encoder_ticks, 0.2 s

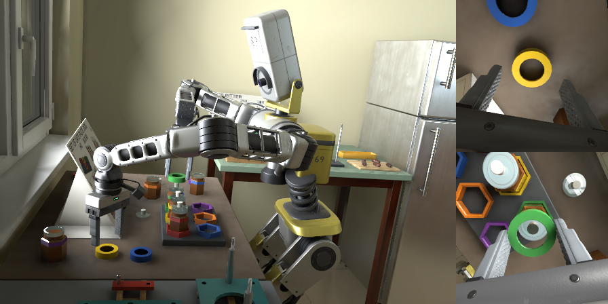R joints 107 30 -99 119 -81 71 -165, 351 -26 143, 6 20 -98, 96 -28 0, 56. L joints 105 35 -124 74 -70 70 -4, 537 249 54, -1 0 -100, 59 80 0, 74. Torso joints 299. Base. Camera 438 1290 544, -18 -96 -23, -98 16 10
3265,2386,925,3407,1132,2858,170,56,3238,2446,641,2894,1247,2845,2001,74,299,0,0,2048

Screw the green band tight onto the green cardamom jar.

3251,2384,913,3411,1110,2847,177,44,3238,2446,641,2894,1247,2845,2001,74,299,0,0,2048
